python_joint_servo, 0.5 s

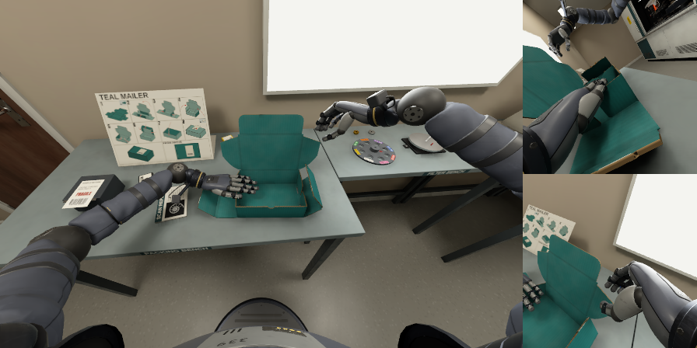R joints 77 64 -66 109 83 -46 35, 575 -188 1104, 11 47 -88, 93 26 26, 26, tips 15 26 124, 21 67 125, 4 67 125, -13 68 121, -27 70 109. L joints 45 41 -60 80 127 -62 -82, 494 97 856, -9 -49 -87, 1 87 -49, 26, tips 48 -106 74, 27 -144 97, 4 -150 106, -18 -144 98, -40 -123 85. Torso joints 701. Base. Head 0 48. Camera 127 -1 1411, 67 0 -74, 0 -100 0
right.servo_j([1.343, 1.111, -1.157, 1.900, 1.445, -0.811, 0.616])
right.gripper.move(0.026)
right.move_thumb(0.015, 0.026, 0.124)
right.move_index(0.021, 0.067, 0.125)
right.move_middle(0.004, 0.067, 0.125)
right.move_ring(-0.013, 0.068, 0.121)
right.move_little(-0.027, 0.070, 0.109)
left.servo_j([0.792, 0.723, -1.049, 1.396, 2.210, -1.085, -1.432])
left.gripper.move(0.026)
left.move_thumb(0.048, -0.106, 0.074)
left.move_index(0.027, -0.144, 0.097)
left.move_middle(0.004, -0.150, 0.106)
left.move_ring(-0.018, -0.144, 0.098)
left.move_little(-0.040, -0.123, 0.085)
torso.move(0.701)
base.move(0.000, 0.000, 0.000)
head.move(-0.002, 0.836)

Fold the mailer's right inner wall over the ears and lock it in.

right.servo_j([1.565, 0.772, -1.253, 1.941, 0.886, -1.193, 1.150])
right.move_index(0.022, 0.067, 0.125)
right.move_little(-0.027, 0.069, 0.109)
left.servo_j([0.791, 0.716, -1.058, 1.382, 2.203, -1.091, -1.428])
left.gripper.move(0.029)
left.move_thumb(0.053, -0.103, 0.076)
left.move_middle(0.004, -0.153, 0.102)
left.move_little(-0.041, -0.121, 0.087)
torso.move(0.699)
